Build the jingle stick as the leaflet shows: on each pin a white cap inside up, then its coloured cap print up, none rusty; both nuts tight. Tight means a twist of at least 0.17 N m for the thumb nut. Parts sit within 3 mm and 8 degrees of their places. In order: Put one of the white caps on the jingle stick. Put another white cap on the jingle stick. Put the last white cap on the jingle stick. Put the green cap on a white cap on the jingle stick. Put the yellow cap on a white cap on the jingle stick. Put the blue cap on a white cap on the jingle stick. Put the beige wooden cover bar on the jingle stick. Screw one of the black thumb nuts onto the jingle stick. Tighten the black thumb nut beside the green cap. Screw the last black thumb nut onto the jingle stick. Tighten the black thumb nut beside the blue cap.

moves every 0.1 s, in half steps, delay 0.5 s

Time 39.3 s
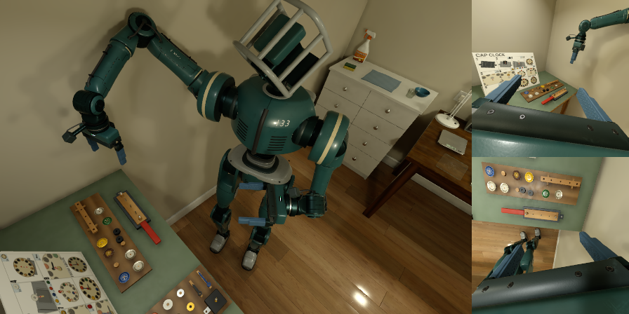C547 R410670393500600500410500543110e432589460 L518658346400508503504504600110e603711383

hold
R510494500
R524484498498500501500
R546468496
R566454492497500503500
R580446491497500503500e526476520
R589442492497500503500e519486523
R589442492497500503500e509496521
R590440490497500503500e513492513
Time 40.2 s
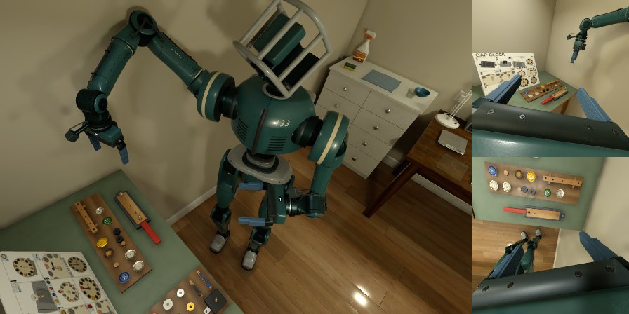C547 R415667393500600499410500543110e434587462 L518658346400508503504504600110e603711383

R590442490497500503500e509492505
R588444490497500503500e503494497
R572452493e502494493
R552466494497500500500e502496493
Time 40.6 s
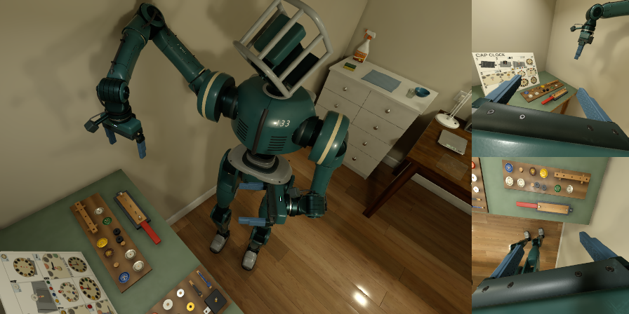C547 R433655391497600497410498543110e438583466 L518658346400508503504504600110e603711383

R530480496e499500496
hold
hold
hold
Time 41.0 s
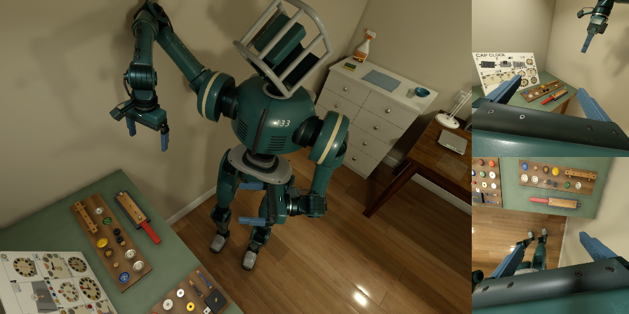C547 R450643390494600495410497543110e440581466 L519658346400508503504504600110e603711384

B501502495
B502508481
B504516463
B506523447
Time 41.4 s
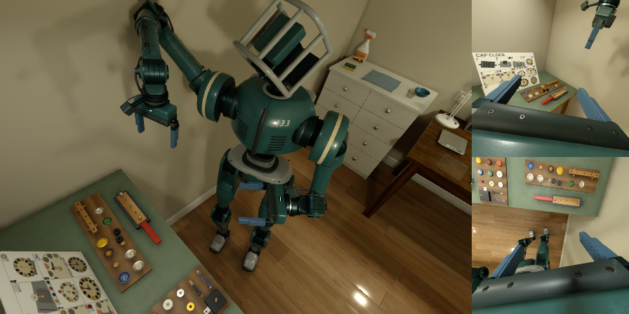C547 R454641389494600494410497543110e440581466 L518658346400508503504504600110e603711384

B508527438
R502500499 B509529434
B508527437
B507523446
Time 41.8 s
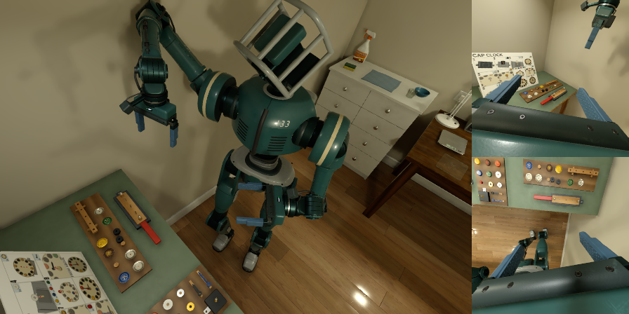C547 R454641393494600494412498548110e444581469 L516658346401508509509504600110e603711379

B505517459
B503509478
B501503491
B500499492
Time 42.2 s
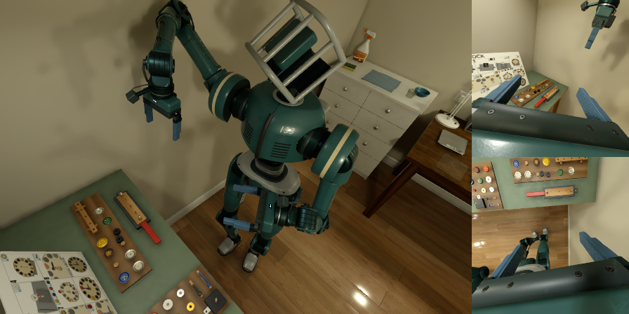C547 R457641401493600495421498562110e457581478 L510658345403508525525504597110e601711366

B500498484
B500498473
B500499464
B501499456
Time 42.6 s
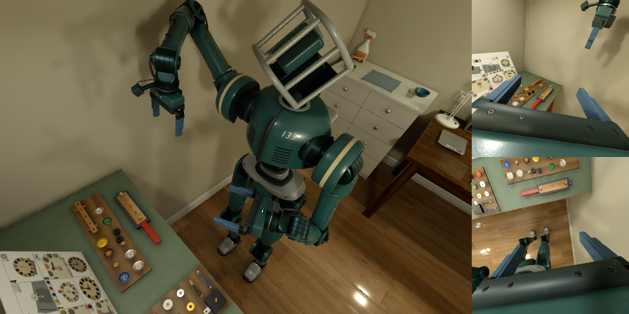C547 R459641406493600496428498570110e469581483 L506658345407508535535504594110e598711354

B501498448
B501498441
B501497434
B501497429
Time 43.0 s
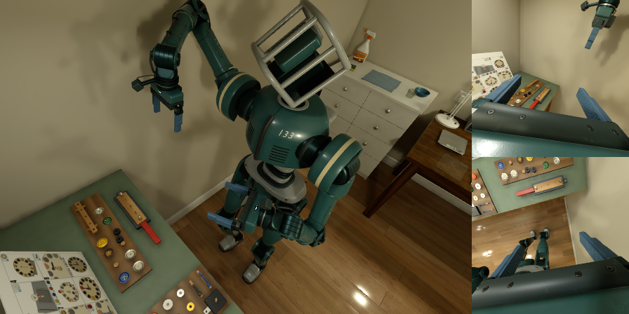C547 R457641414493600497433498575110e473581490 L500658350409508541541504591110e592711352

B501497424
B501497421
B501496417
B501496416
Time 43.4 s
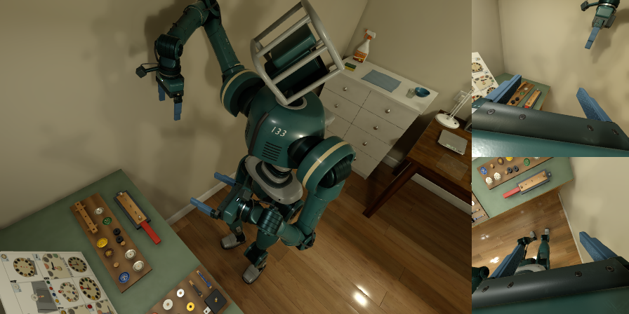C547 R457641433492600498447498585110e486581505 L488658362418508556556504582110e580711349

B501497416
B502497418
B502497418
B501496420
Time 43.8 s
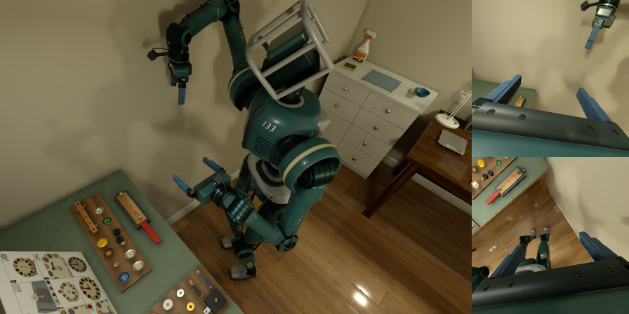C547 R461641454492600499465498594110e500581518 L477658379430508571572504570110e567711347

B501496425
B501497430
B501498435
B501498441
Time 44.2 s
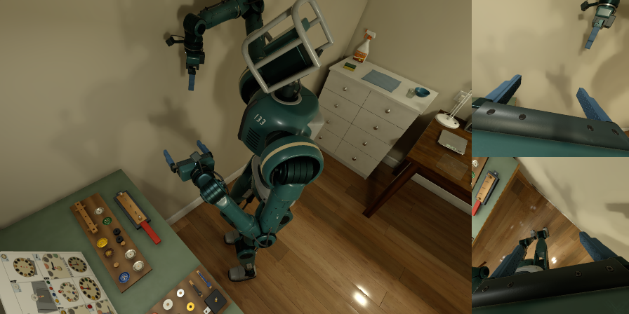C547 R473641482492600502492498600110e531581533 L468658405453508588588504547110e543711351

B501498450
B501498457
B500498466
B500499474
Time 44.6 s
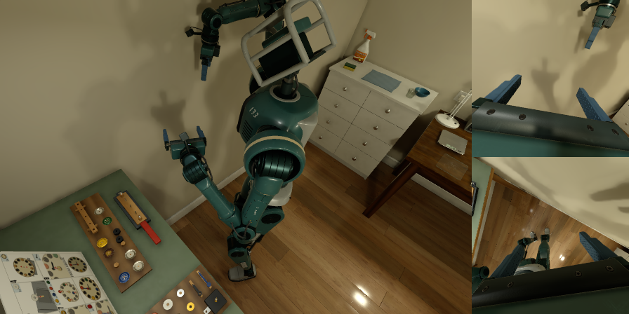C547 R487641500493600503513498599110e555581538 L466658426472508596596504528110e528711357

B500499484
B500500493
hold
hold
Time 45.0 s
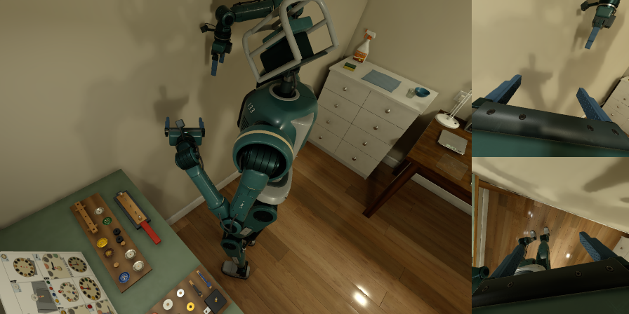C547 R497641510493600504526498597110e570581538 L467658439485508599599504515110e519711363

hold
hold
hold
Le490494472
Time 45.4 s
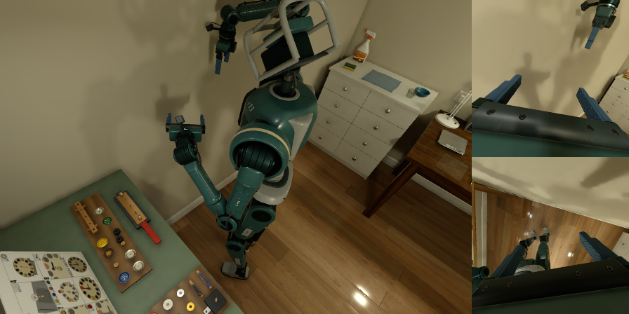C547 R500641512493600505529498596110e573581538 L467658442488508599599504512110e517711364

Le479486440
L503500500e473478423
Le472472425
Le473468429
Le471464430
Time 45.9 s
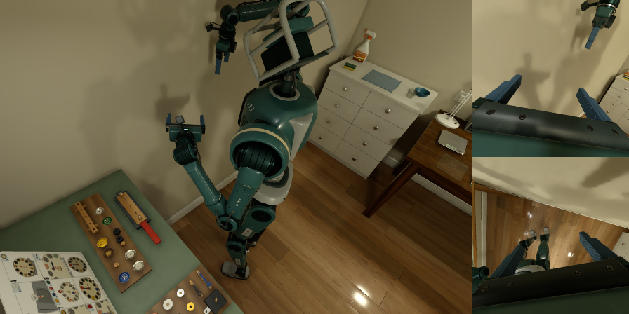C547 R500641512493600505529498596110e573581538 L467658442488508599599504512110e517711362

L500500500500502500500e471460433
L501500502e472458440
Le480470460
hold
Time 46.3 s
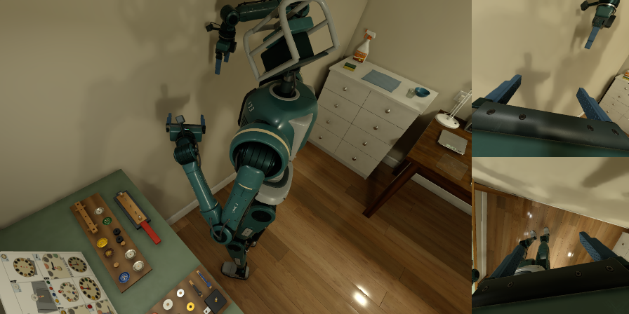C547 R500641512493600505529498596110e573581538 L467658442487508599599504512110e511705346

hold
hold
L485510491499494496460
L469520481496488493460
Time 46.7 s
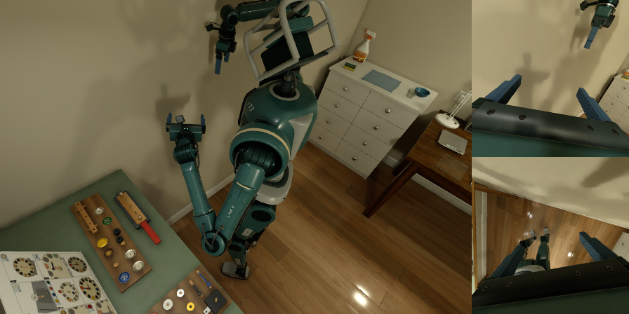C547 R500641512493600505529498596110e573581538 L467658442488508599599504512110e505697335

L451534468491480489460
L437544458489474486460
L434554445486470483460
L443554433486468483468
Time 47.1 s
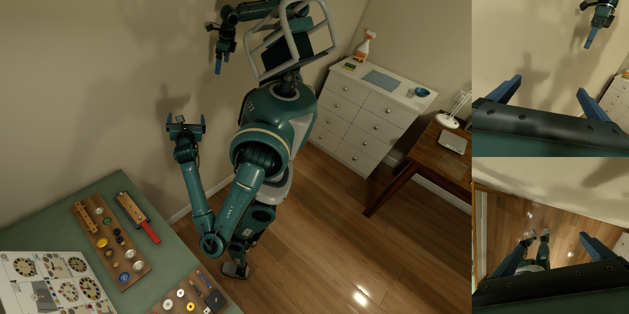C547 R500641512493600505529498596110e573581538 L466658441486508599599503513106e505697334

L452554423485468481500
L461552418485468481500
L467550413486468483500
L472550412486466483500
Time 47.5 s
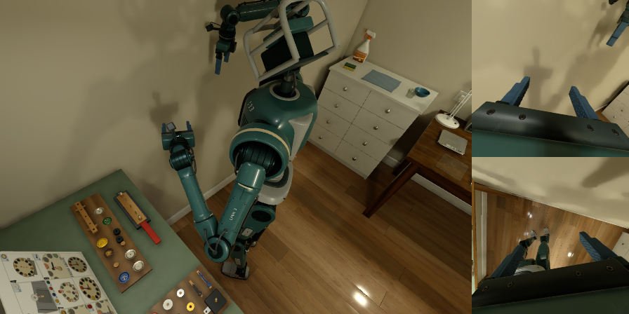C547 R500641512493600505529498596110e573581538 L454667432471518594595495530070e510696329

L476548411486466483500
L481548407485468481500
L484546407485468481500
L484546405485468481500
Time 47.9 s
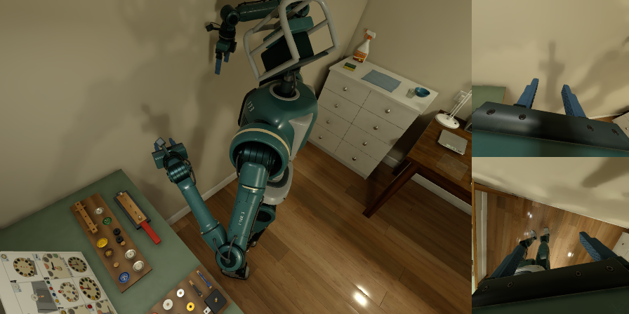C547 R500641512493600505529498596110e573581538 L446678415453532583584487552047e521692322

L484546405486466483500
L487546405486466483500
L488546406485468481500
L488548404485468481500
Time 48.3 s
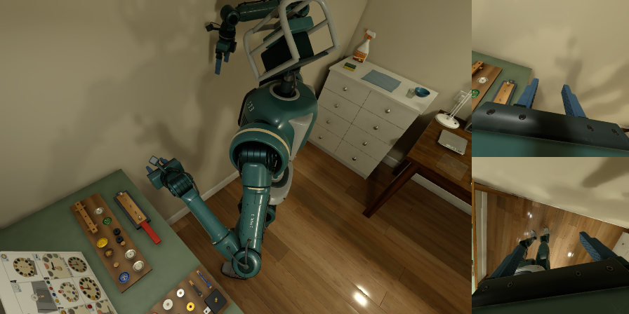C547 R500641512493600504529498596110e573581538 L442688395441547566568484572047e531689318

L490548402485468481500
L493546403486468483500
L494546401485466481500e508492494
L497544404485468481500
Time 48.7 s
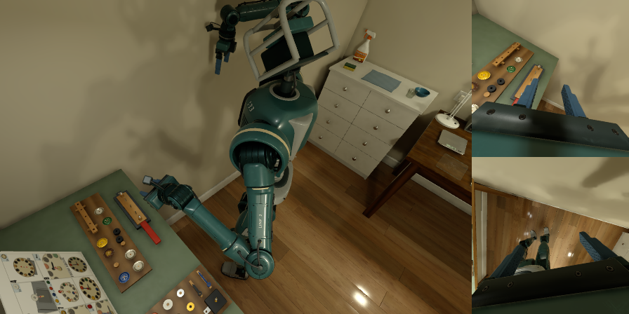C547 R500641512493600505529498596110e573581538 L439698375435561546546484587047e539688317

L498544403485468481500
L502548405486468483500
L502556411489472486500
L502562423490478488500
